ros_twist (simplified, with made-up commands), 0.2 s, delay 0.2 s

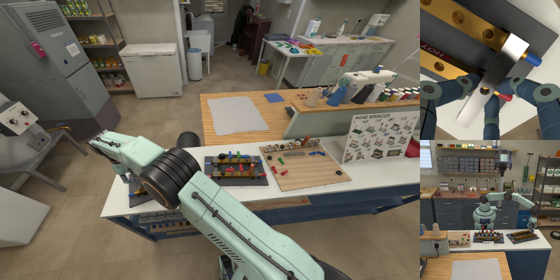R 420 520 104, 2 -7 -100, -26 96 -7, 18, tips 0 -21 146, 12 10 144, -12 10 144. Base. Head -6 47. Camera 51 202 715, 68 -7 -73, -11 -99 0

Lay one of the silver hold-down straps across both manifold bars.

twist: {linear: {x: 0.000, y: 0.001, z: -0.004}, angular: {x: 0.00, y: 0.00, z: 0.00}}
gripper: {position: 0.003}
thumb: {thumb_x: 0.000, thumb_y: 0.000, thumb_z: 0.000}
index: {index_x: 0.000, index_y: 0.000, index_z: 0.000}
middle: {middle_x: 0.000, middle_y: 0.000, middle_z: 0.000}
cmd_vel: {linear: {x: 0.000, y: 0.000}, angular: {z: 0.00}}
head: {pan: 0.00, tilt: 0.00}
